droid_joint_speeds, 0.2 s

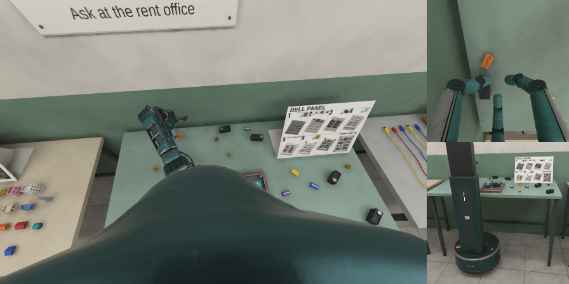R joints -26 31 71 -34 -80 -123, 562 164 937, 0 0 -100, -85 53 0, 35, tips 0 -24 152, 20 12 152, -27 15 153. Torso joints 788. Base. Head -7 62. Camera 94 -7 1664, 47 -5 -88, -12 -99 0

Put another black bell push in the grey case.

[-0.02, 0.21, -0.45, -0.12, 0.25, 0.23, 0.76, 0.000, 0.000, 0.000, 0.000, 0.000, 0.000, 0.000, 0.000, 0.000, 0.000, 0.000, 0.000, 0.00, 0.00, 0.00]
